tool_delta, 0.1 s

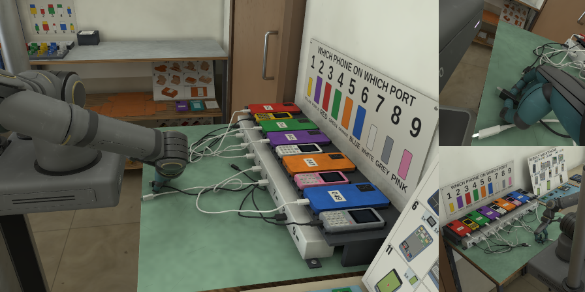R -142 502 731, -37 93 8, 25 2 97, 0, tips 15 29 90, 16 46 92, 6 36 55. Base. Camera 502, 1 46 89, 100 -1 0

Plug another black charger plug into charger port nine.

R500500500500500500500t501508497i501493496m500500498 B500500500
